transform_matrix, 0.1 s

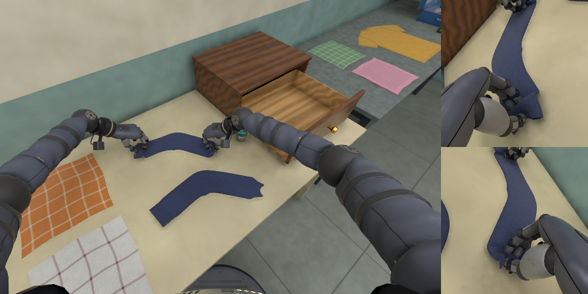R 612 30 -4, 0 1 -100, 40 92 1, 5, tips 16 37 125, 24 56 126, 6 59 126, -10 40 66, -21 39 60. L 607 330 -3, 0 0 -100, -44 90 0, 12, tips 15 -33 125, 23 -60 126, 6 -59 126, -10 -41 66, -22 -39 60. Base. Head 0 53. Camera 124 0 640, 61 0 -79, 0 -100 0
right matrix: -0.917 0.399 0.003 0.612 0.399 0.917 0.007 0.030 0.000 0.008 -1.000 -0.004; gripper: 0.005; thumb: 0.016 0.037 0.125; index: 0.024 0.056 0.126; middle: 0.006 0.059 0.126; ring: -0.010 0.040 0.066; little: -0.021 0.039 0.060
left matrix: -0.899 -0.438 0.004 0.607 -0.438 0.899 -0.001 0.330 -0.003 -0.003 -1.000 -0.003; gripper: 0.012; thumb: 0.015 -0.033 0.125; index: 0.023 -0.060 0.126; middle: 0.006 -0.059 0.126; ring: -0.010 -0.041 0.066; little: -0.022 -0.039 0.060
base: 0.000 0.000 0.000
head: -0.002 0.919

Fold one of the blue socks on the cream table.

right matrix: -0.917 0.399 0.001 0.613 0.399 0.917 0.002 0.031 0.000 0.002 -1.000 -0.006; gripper: 0.000; thumb: 0.015 0.043 0.124; index: 0.024 0.049 0.125; middle: 0.006 0.053 0.125; little: -0.021 0.039 0.059
left matrix: -0.899 -0.439 0.002 0.607 -0.439 0.899 -0.002 0.329 -0.001 -0.003 -1.000 -0.006; gripper: 0.001; thumb: 0.014 -0.040 0.125; index: 0.023 -0.055 0.126; middle: 0.006 -0.053 0.126; little: -0.021 -0.039 0.059
